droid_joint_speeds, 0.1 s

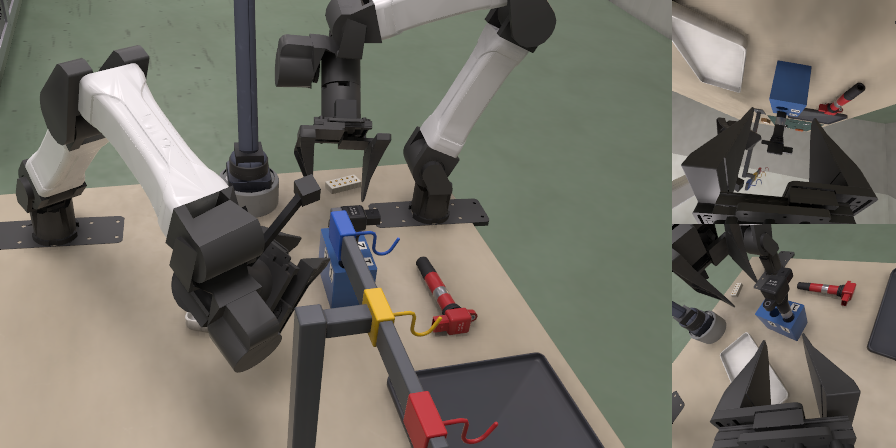R joints 31 42 69 87 35 76, 315 44 140, -58 61 -54, 77 62 -12, 46. L joints 92 -23 131 68 135 86, 143 116 107, 71 -8 -70, 9 100 -3, 75. Camera 980 -92 685, -78 20 -59, 19 98 7

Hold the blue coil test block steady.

[0.00, 0.00, 0.00, 0.00, 0.00, 0.00, 0.39, -0.03, 0.02, 0.04, -0.09, 0.00, -0.06, 0.00]
